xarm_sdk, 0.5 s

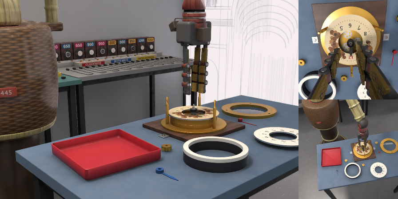R 459 482 125, 1 -1 -100, -26 97 -1, 33. Camera 1341 -67 334, -88 41 -23, 43 91 -1
arm.set_servo_cartesian([458.7, 481.5, 125.3, -179.6, 0.3, -164.9])
arm.set_gripper_position(215)

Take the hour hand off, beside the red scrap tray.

arm.set_servo_cartesian([454.8, 485.4, 106.9, -180.1, 0.2, -164.9])
